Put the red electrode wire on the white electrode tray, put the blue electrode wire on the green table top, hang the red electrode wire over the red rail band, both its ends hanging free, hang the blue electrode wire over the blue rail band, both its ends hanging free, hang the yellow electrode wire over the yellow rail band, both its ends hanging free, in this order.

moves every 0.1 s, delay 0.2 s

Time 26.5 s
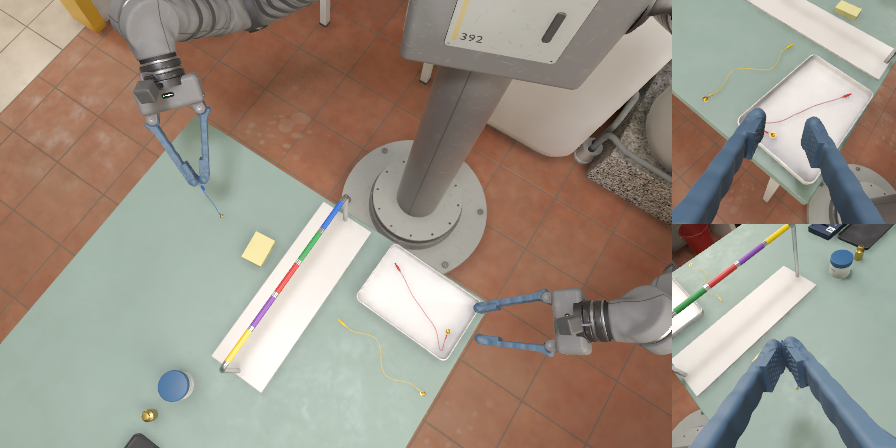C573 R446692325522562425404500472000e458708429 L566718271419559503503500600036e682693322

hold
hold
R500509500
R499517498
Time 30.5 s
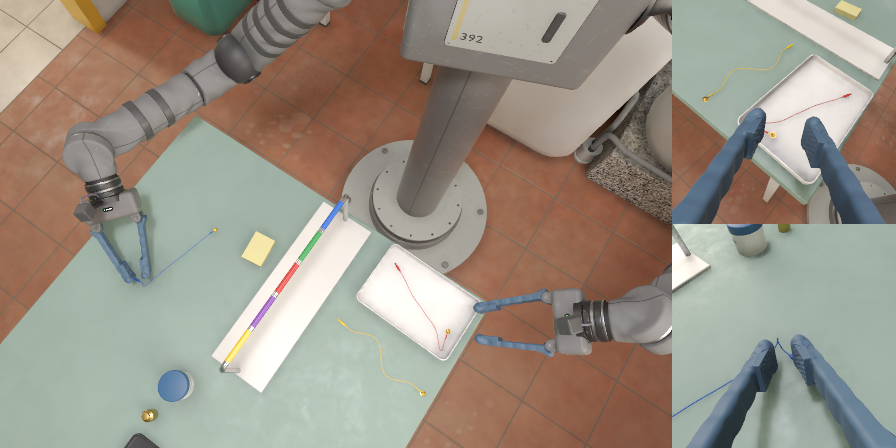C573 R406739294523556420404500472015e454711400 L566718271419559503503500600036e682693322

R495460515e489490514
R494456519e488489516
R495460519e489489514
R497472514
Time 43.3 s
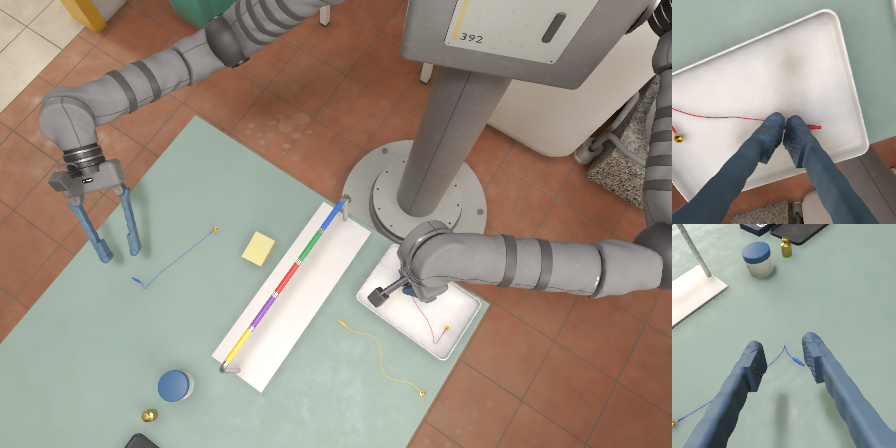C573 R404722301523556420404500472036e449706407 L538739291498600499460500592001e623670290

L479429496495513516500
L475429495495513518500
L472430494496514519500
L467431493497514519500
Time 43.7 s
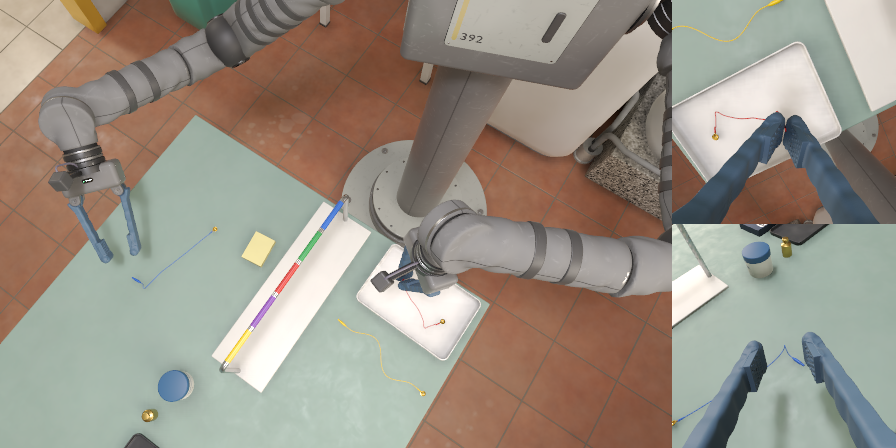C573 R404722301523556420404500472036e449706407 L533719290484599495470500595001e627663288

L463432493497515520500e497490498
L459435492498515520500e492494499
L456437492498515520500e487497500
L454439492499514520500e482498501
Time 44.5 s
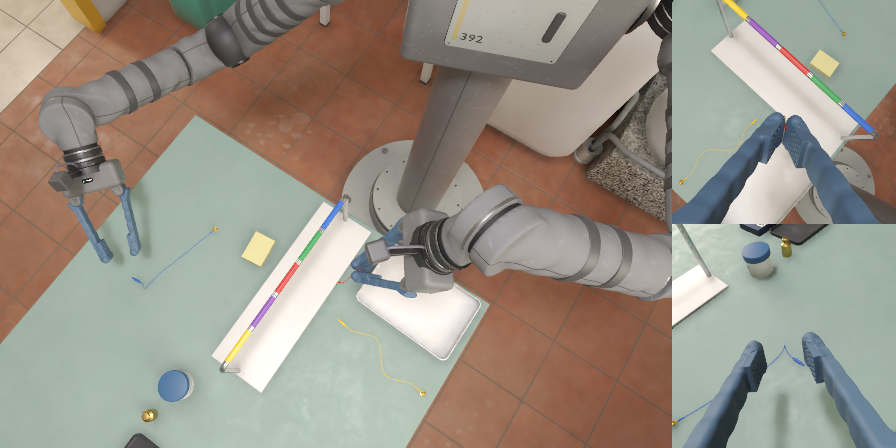C573 R404722301523556420404500472036e449706407 L510678286445583501501500600001e623655286

L445452508503514521500
L446466514503513519500
L450479517503511517500
L458490518503509514500e468518513
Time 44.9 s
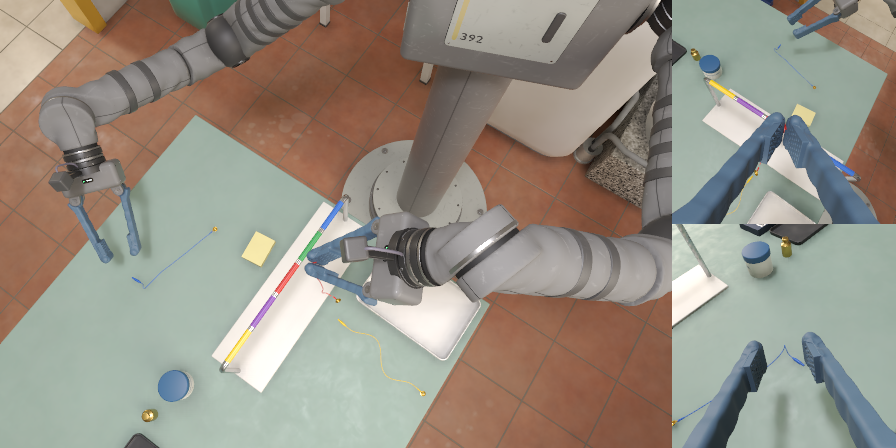C573 R404722301523556420404500473036e449706407 L493660285429570512517499599001e613654288

L466496517503506511500e474518512
L476499514502504508500e481515510
L483500510501503505500
L490500506
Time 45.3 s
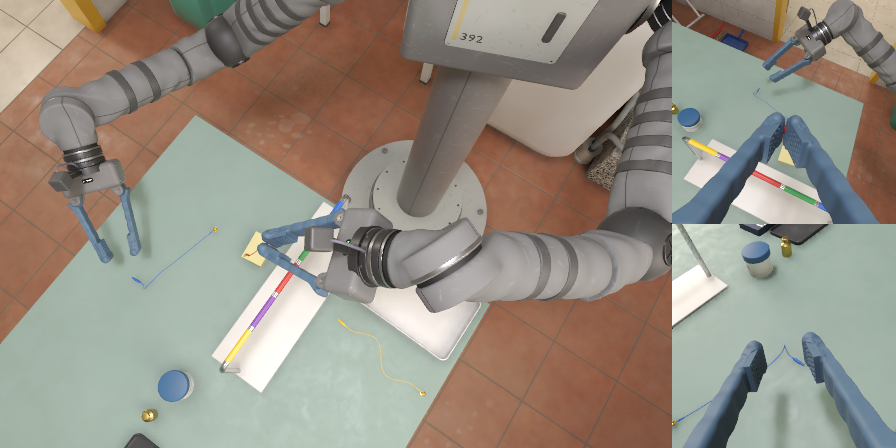C573 R404722301523556420404500473036e449706407 L479655290421557523528500596001e602658291

hold
L499500502500500501500
L500500501
hold
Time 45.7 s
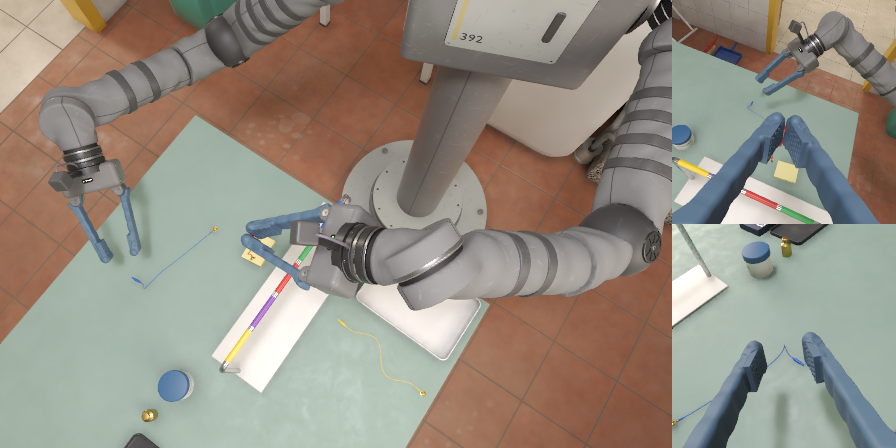C573 R404722301523556420404500472036e449706407 L475655293420554526530500595001e598660293

hold
hold
hold
hold
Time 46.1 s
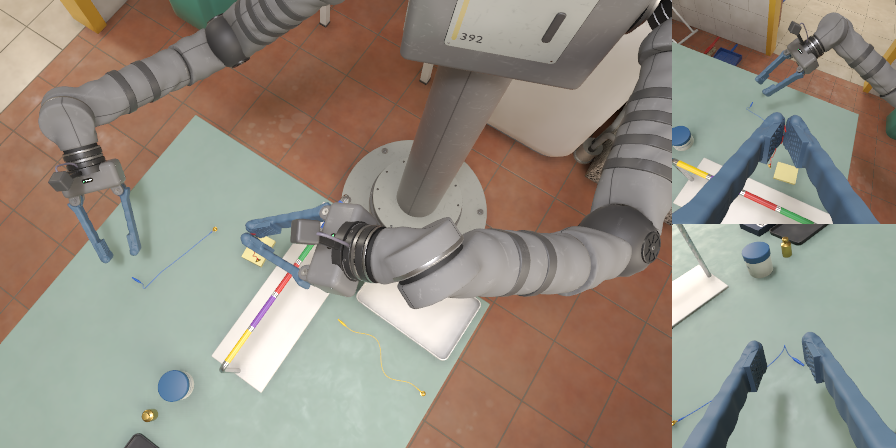C573 R404722301523556420404500472036e449706407 L475655293419553526530500595001e599661293

hold
hold
hold
hold
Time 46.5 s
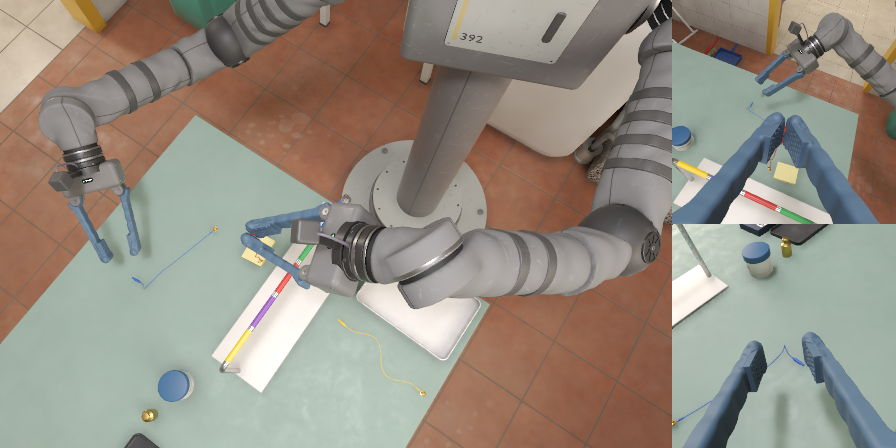C573 R404722301523556420404500472036e449706407 L475655293419553525530500595001e599661293

hold
hold
hold
hold
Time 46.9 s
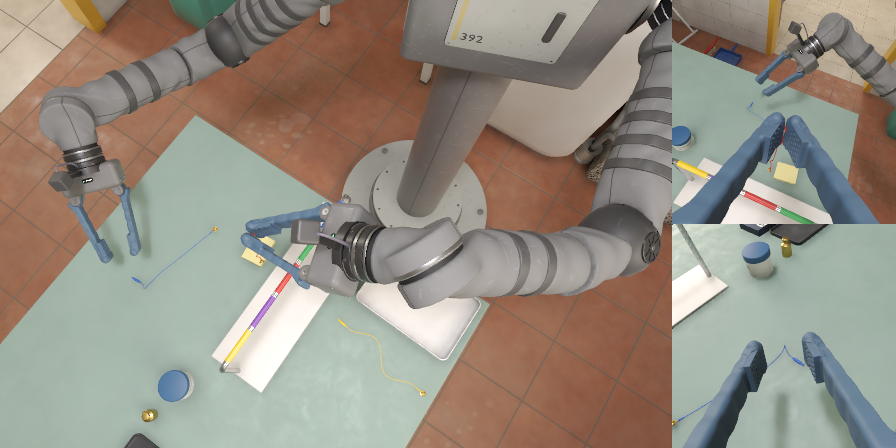C573 R404722301523556420404500472036e449706407 L475655293419553525530500595001e599661293

hold
hold
hold
hold
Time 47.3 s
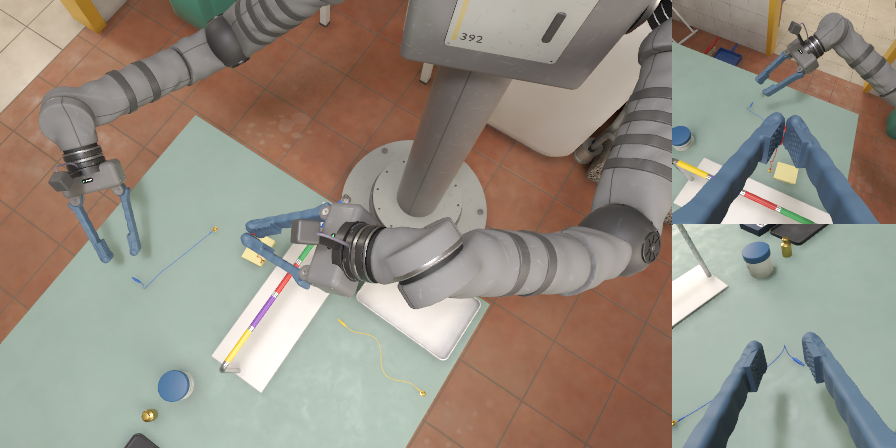C573 R404722301523556420404500472036e449706407 L475655293419553525530500595001e599661293

hold
hold
hold
hold
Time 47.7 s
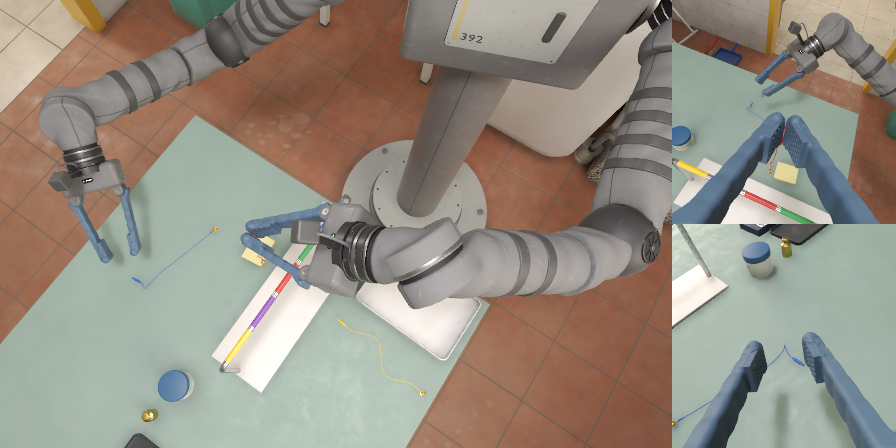C573 R404722301523556420404500472036e449706407 L475655293419553525530500595001e599661293

hold
hold
hold
hold
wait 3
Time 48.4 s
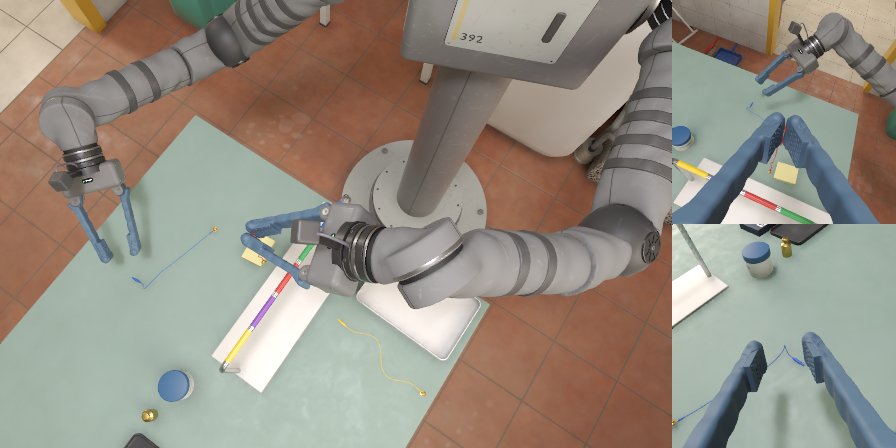C573 R404722301523556420404500472036e449706407 L475655293419553525530500595001e599661293

hold
hold
hold
hold
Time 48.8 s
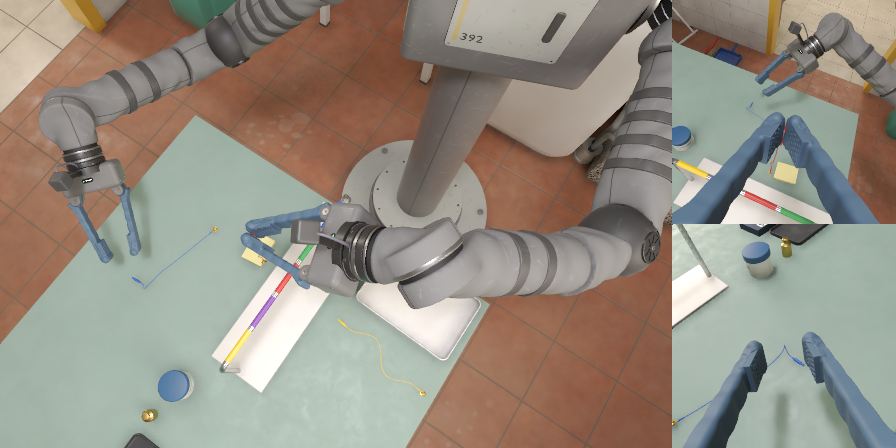C573 R404722301523556420404500472036e449706407 L475655293419553525530500595001e599661293

hold
hold
hold
L500509500
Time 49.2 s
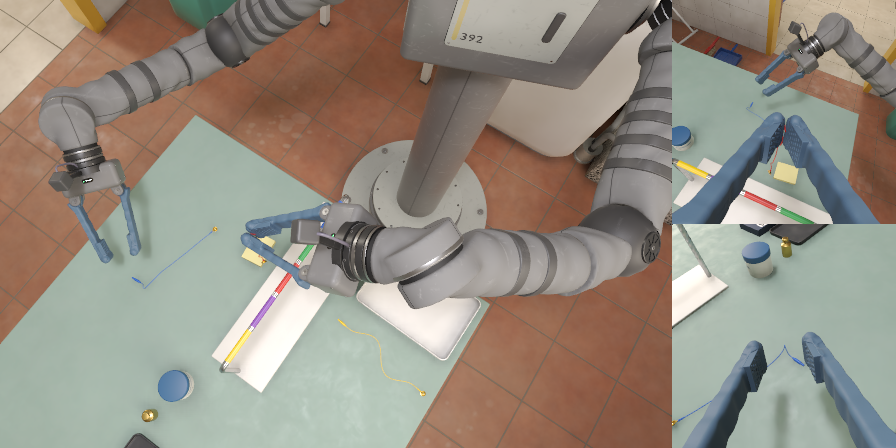C573 R404722301523556420404500472036e449706407 L475655293419553525530500595001e599661293

L500519500
L501533499
L502542499
L505549497
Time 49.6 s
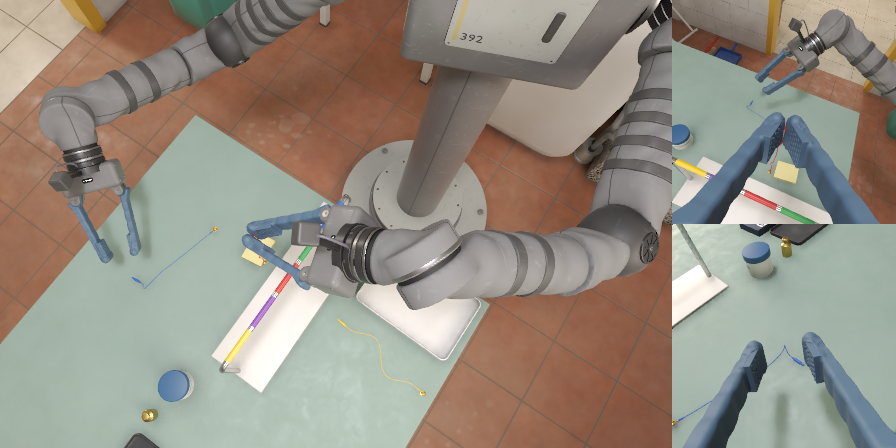C573 R404722301523556420404500472036e449706407 L475658293419553526530500595001e599662293

L509550494
L517548489e519531506
L524545484e524529505
L530542479e528527504
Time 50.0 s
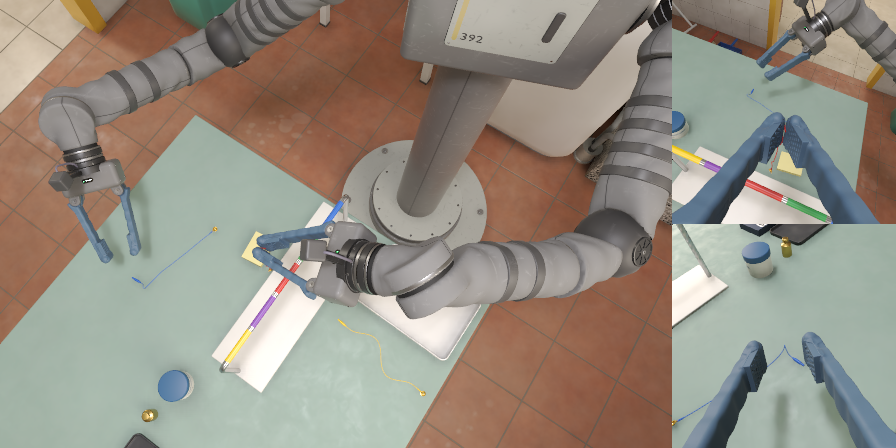C573 R404722301523556420404500472036e449706407 L476673292419553525530500595001e602671295

L532542479
L526544483
L519547488
L508550495
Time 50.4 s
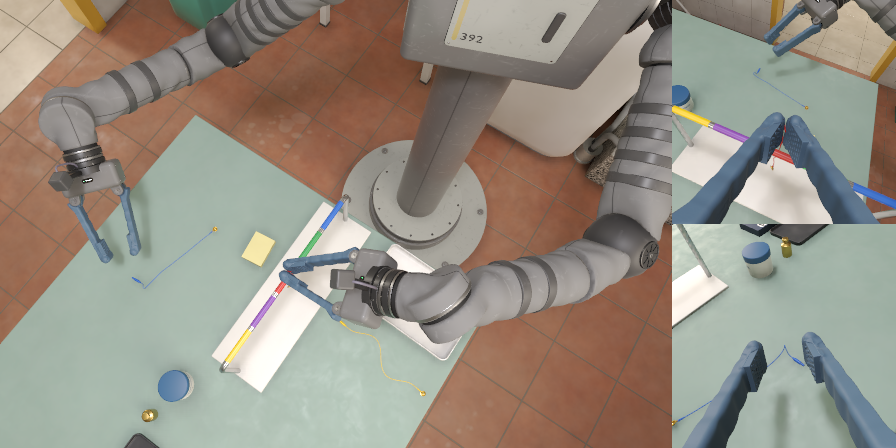C573 R404722301523556420404500472036e449706407 L485686286419553525530500595001e610680296

L501551500
L496550503
L494548504
L494541505
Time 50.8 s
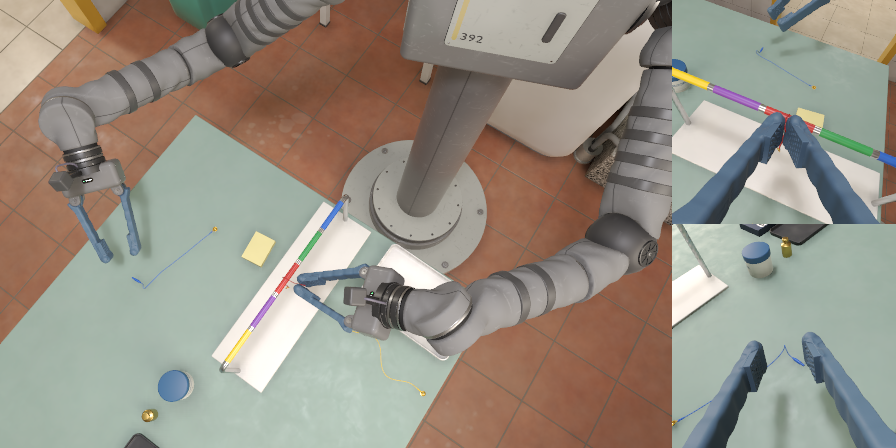C573 R404722301523556420404500472036e449706407 L488701284419553526530500595001e615687299

L495531504
L496519502
L498510501
hold
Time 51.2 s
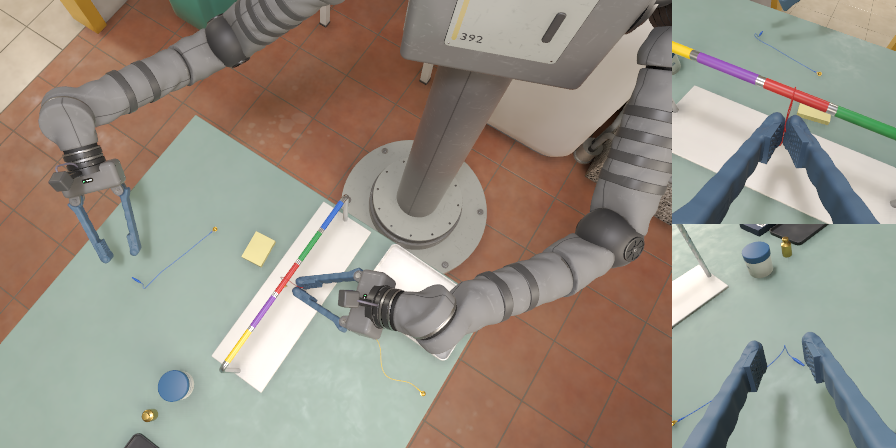C573 R404722301523556420404500472036e449706407 L486714285419553526530500595001e614692303

hold
hold
hold
hold
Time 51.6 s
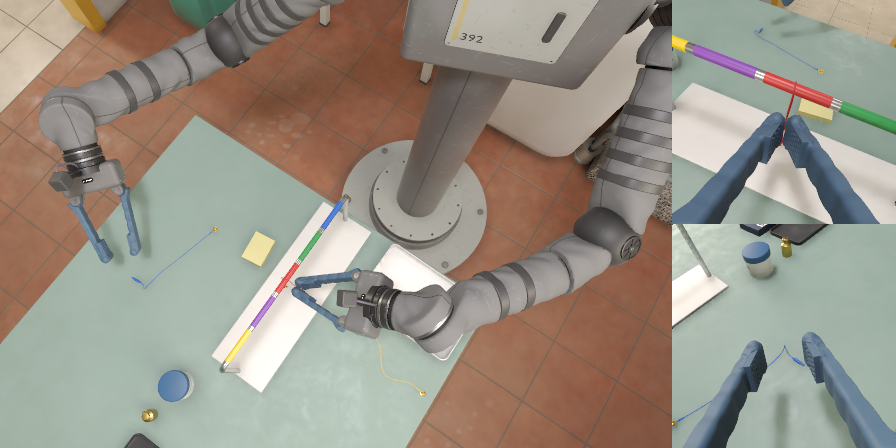C573 R404722301523556420404500472036e449706407 L486715286419553526530500595001e614693304

hold
hold
hold
hold
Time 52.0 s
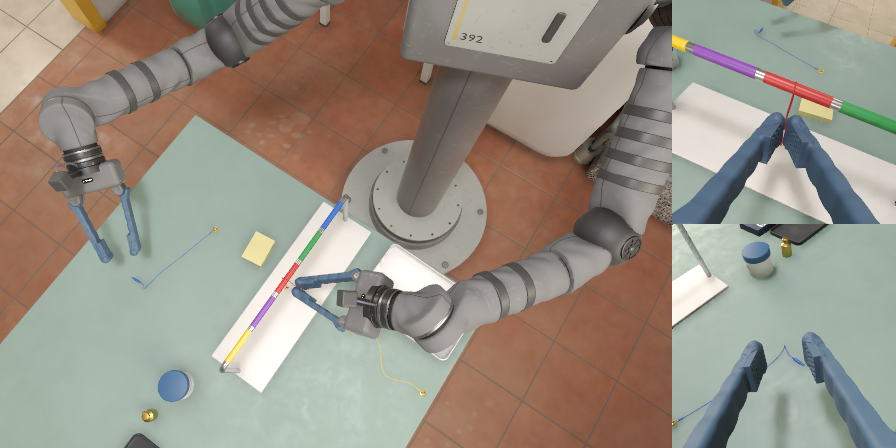C573 R404722301523556420404500472036e449706407 L486715286419553525530500595001e614693304

hold
hold
L500500500500500500527
hold
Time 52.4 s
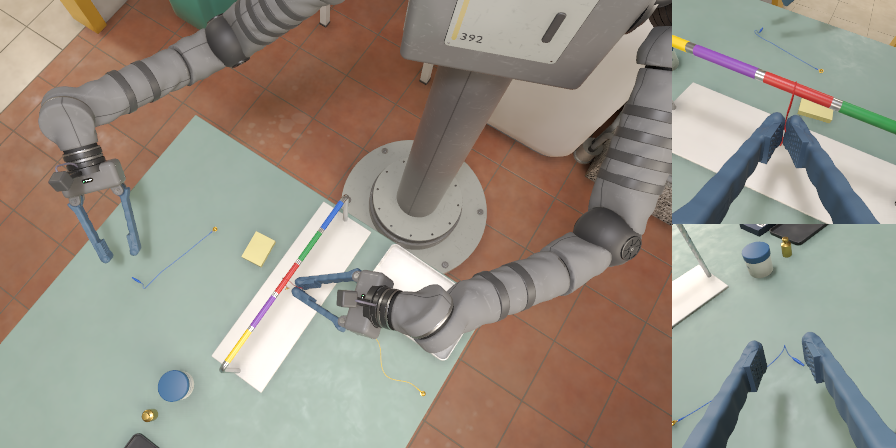C573 R404722301523556420404500472036e449706407 L486715286419553525530500595001e614693304

hold
hold
hold
hold
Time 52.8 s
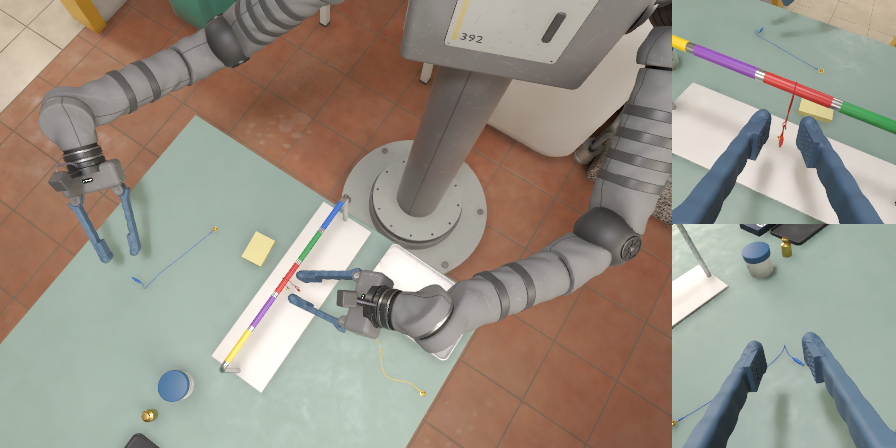C573 R404722301523556420404500472036e449706407 L486715286419553525530500595028e614693304

L503499499
L509496497e506501500
L517492493e513500497
L527486488e520497494
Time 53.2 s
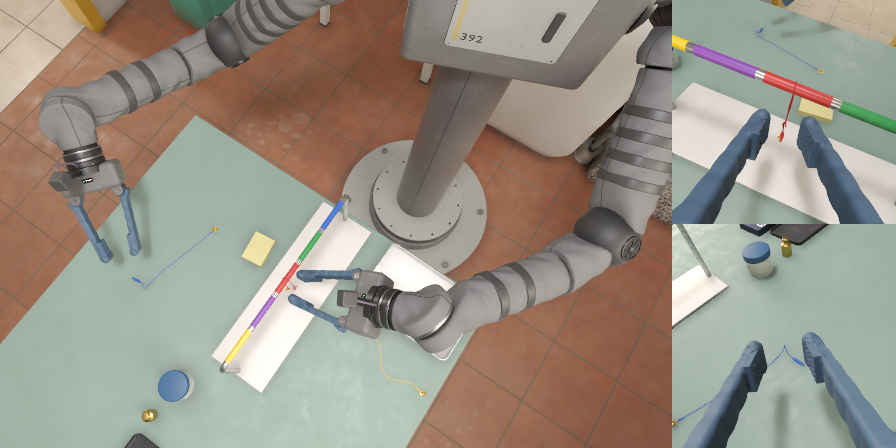C573 R404722301523556420404500472036e449706407 L486715285419553525530500595028e614693304

L531482485
L529482485
L521486488
L512491493
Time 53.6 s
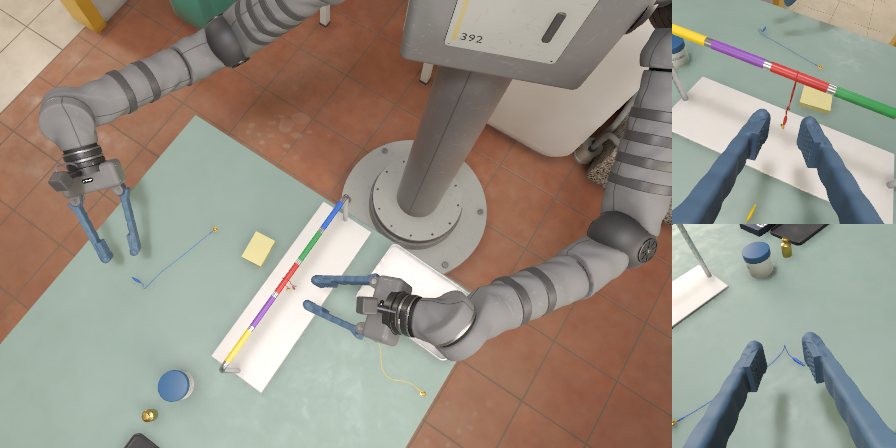C573 R404722301523556420404500472036e449706407 L494711282419553525530500595028e619693302

hold
hold
hold
hold
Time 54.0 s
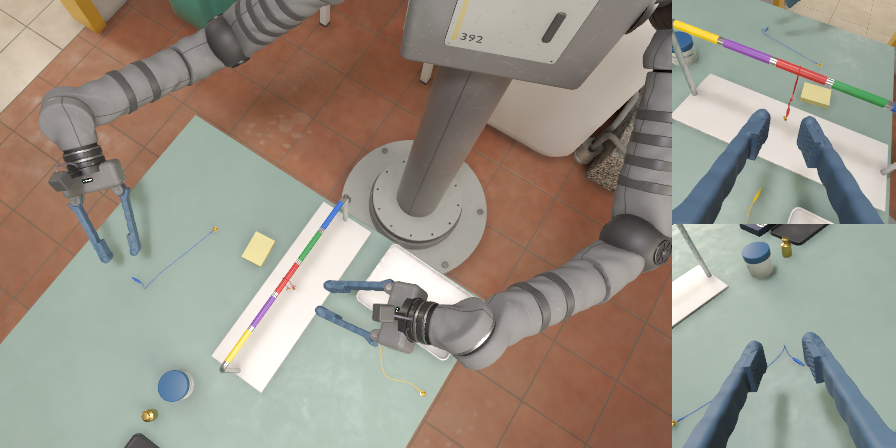C573 R404722301523556420404500472036e449706407 L498708280419553525530500595028e624691301

R503500501503498501492
R506501503507496502500
R512503505512494504500
R516504508516492505500
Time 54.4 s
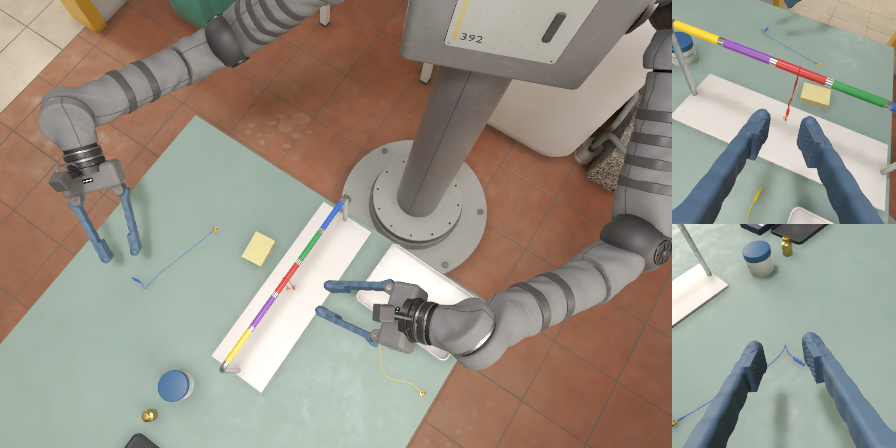C573 R404722301523557421404500472036e449706407 L498708280419553525530500595028e624691301

R519505510519490506500
R521505511521489508500
R521506511522489509500
R521505511522489509500e477468498
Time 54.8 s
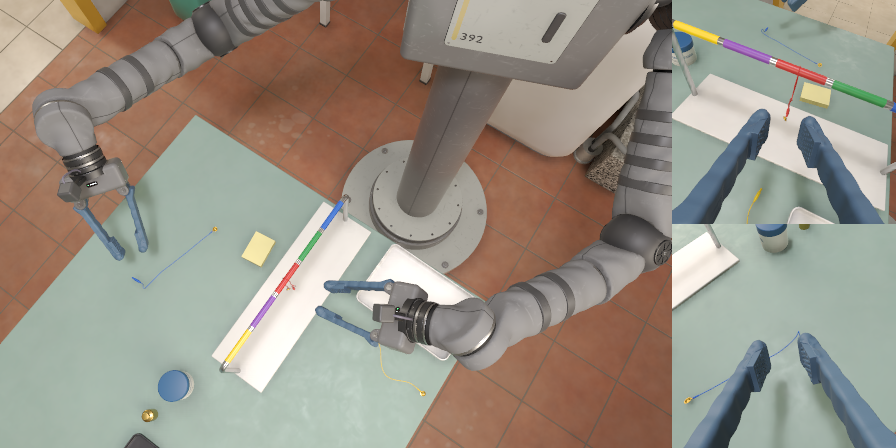C573 R409723303526570434407500464028e444700409 L498708280419553525530500595028e624691301

R521505511521489510500
R521504512521489510500
R521504512520489511500
R520504512520489512500
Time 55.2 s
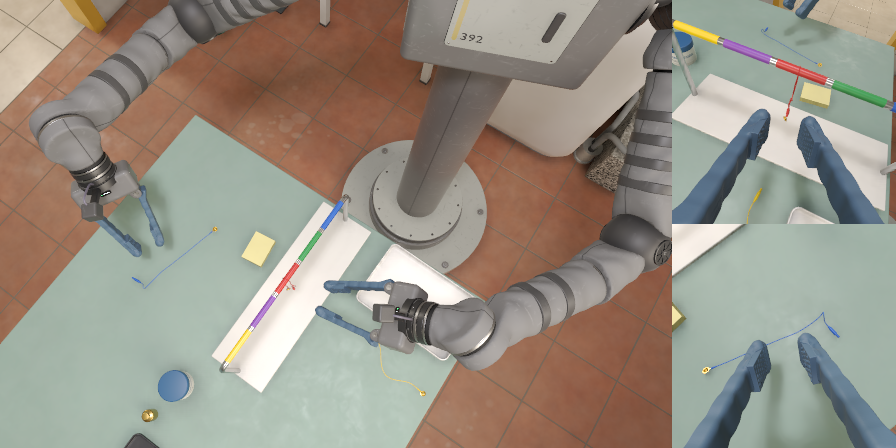C573 R415725306524586455412500453028e436690409 L498708280419553525530500595028e624691301

R519504511520489512500
R520503511519489513500
R519503511519489513500
R518503511517489513500e489474480
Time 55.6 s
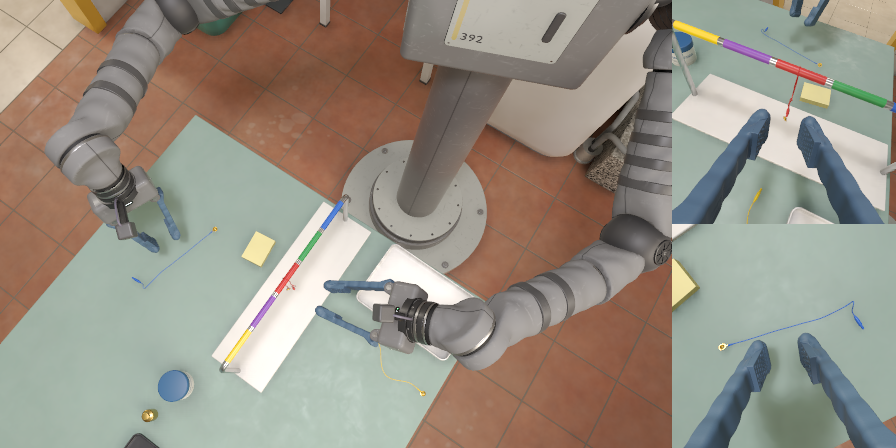C573 R422726310516596477418500443028e430680406 L498708280419553525530500595028e624691301

R514502509514491511500e492478482
R510501507511493509500e494483486
R506500505e497489491
hold
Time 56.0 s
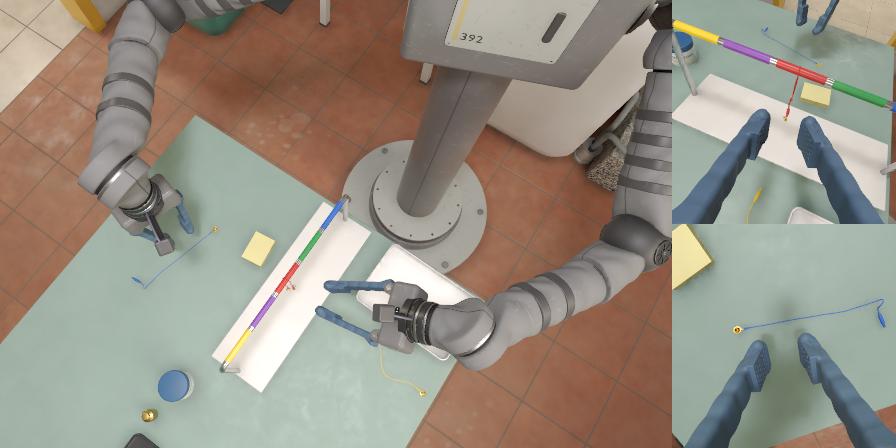C573 R427727313503600496425500434028e426672399 L498708280419553525530500595028e624691301

hold
hold
hold
R501507498e500500499
R502515497e500501498
